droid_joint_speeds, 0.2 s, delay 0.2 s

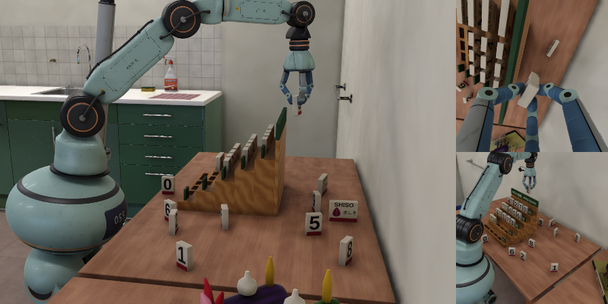R joints -23 34 52 -3 84 37, 560 235 1141, 3 1 -100, 97 -24 3, 17, tips 0 -22 146, 12 7 145, -12 7 145. Torso joints 275. Base. Camera 613 -1229 1333, -18 96 -24, 98 18 0

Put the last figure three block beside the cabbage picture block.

[-0.20, -0.60, 1.15, -0.03, -0.59, 0.04, 0.99, 0.000, 0.000, 0.000, 0.000, 0.000, 0.000, 0.000, 0.000, 0.000, 0.000, 0.000, 0.000, 0.00]
